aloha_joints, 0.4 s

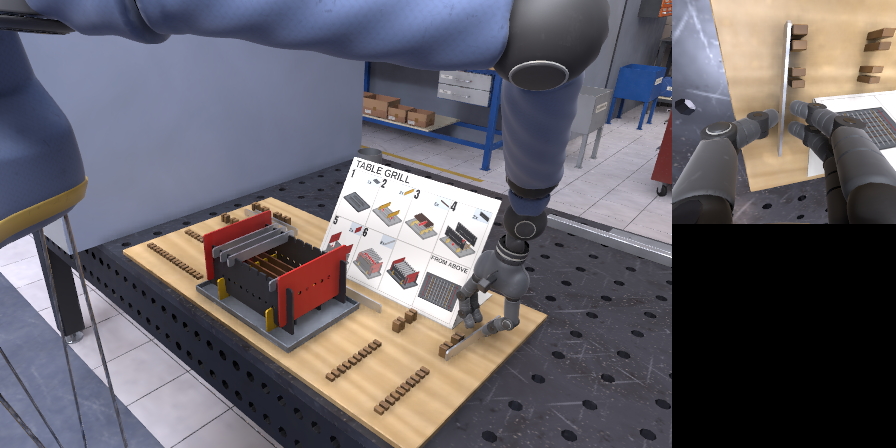R joints 81 79 -120 83 -45 12 32, 573 -758 61, 8 18 -98, 42 89 19, 12, tips 0 -18 177, 15 16 178, -15 16 178. Torso joints 893. Base. Camera -388 -810 725, 83 34 -44, 38 -92 2
[1.420, 1.379, -2.100, 1.457, -0.791, 0.203, 0.551, 0.08, 0.000, -0.018, 0.177, 0.015, 0.016, 0.178, -0.015, 0.016, 0.178, 0.893, 0.000, 0.000, 0.000]

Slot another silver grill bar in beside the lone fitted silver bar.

[1.393, 1.364, -2.100, 1.443, -0.761, 0.203, 0.559, 0.08, 0.000, -0.018, 0.177, 0.015, 0.016, 0.178, -0.015, 0.016, 0.178, 0.893, 0.000, 0.000, 0.000]
